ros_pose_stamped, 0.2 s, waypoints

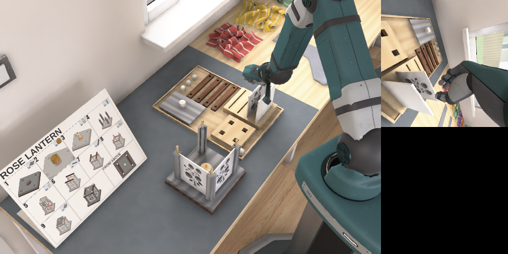R -111 -525 173, -52 -18 -83, 35 -94 -2, 17, tips 15 31 125, 24 63 125, 7 63 125. Base. Camera 643 243 1197, -33 -54 -77, -85 53 -1
pose: {position: {x: -0.1112, y: -0.5250, z: 0.1733}, orientation: {x: 0.942, y: 0.173, z: -0.286, w: 0.042}}
gripper: {position: 0.0172}
thumb: {thumb_x: 0.0148, thumb_y: 0.0310, thumb_z: 0.1246}
index: {index_x: 0.0239, index_y: 0.0630, index_z: 0.1254}
middle: {middle_x: 0.0067, middle_y: 0.0633, middle_z: 0.1251}
base: {forward: 0.0000, left: 0.0000, turn_left: 0.000}

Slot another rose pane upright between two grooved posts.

pose: {position: {x: -0.1112, y: -0.5251, z: 0.1692}, orientation: {x: 0.941, y: 0.174, z: -0.286, w: 0.042}}
gripper: {position: 0.0170}
thumb: {thumb_x: 0.0149, thumb_y: 0.0309, thumb_z: 0.1245}
index: {index_x: 0.0239, index_y: 0.0631, index_z: 0.1254}
middle: {middle_x: 0.0067, middle_y: 0.0633, middle_z: 0.1250}
